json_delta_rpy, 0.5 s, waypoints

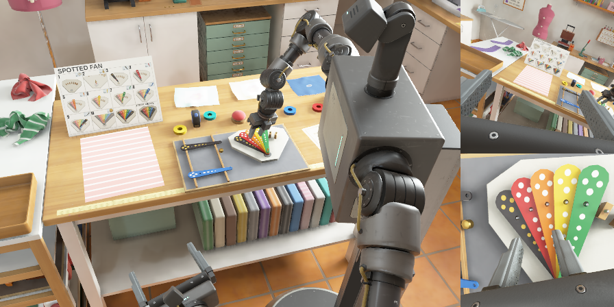R 301 -536 84, 24 -19 -95, -85 -51 -12, 38. L 508 378 475, 52 -85 -9, -85 -52 9, 110. Camera 372 832 1152, 2 -76 -65, -100 -3 1

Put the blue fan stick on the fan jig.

{"right": {"position": {"x": 94.1, "y": 79.3, "z": 1.5}, "rotation": {"roll": -17.5, "pitch": 2.6, "yaw": 33.7}}, "left": {"position": {"x": 1.4, "y": -0.7, "z": -0.4}, "rotation": {"roll": 0.0, "pitch": 0.1, "yaw": 0.0}}}
